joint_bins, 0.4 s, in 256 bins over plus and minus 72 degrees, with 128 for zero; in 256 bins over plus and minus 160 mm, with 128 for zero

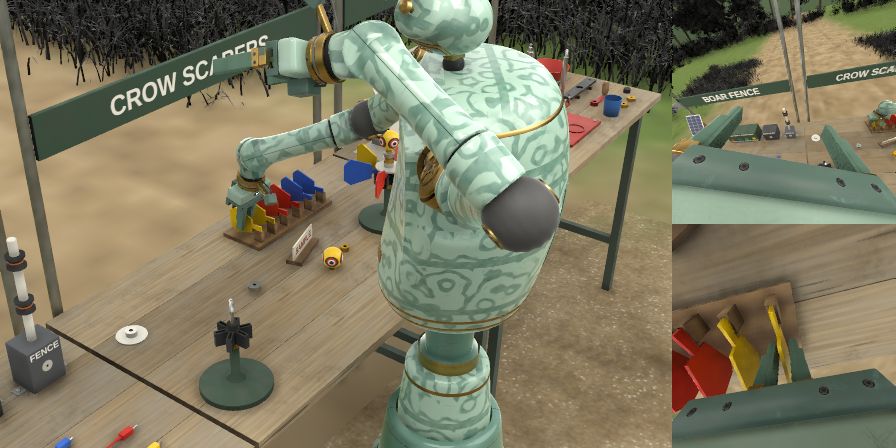R joints 29 44 -34 62 66 -74 61, 471 -489 46, 18 -12 -98, 58 81 1, 15. L joints 34 110 21 130 -81 55 -14, 348 257 736, 84 -45 -32, -55 -73 -42, 110. Torso joints 469. Base. Camera 197 1505 1221, 2 -86 -51, -100 -2 0

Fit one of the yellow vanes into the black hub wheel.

129 127 128 126 127 129 126 36 128 128 128 128 128 128 128 255 128 128 128 128
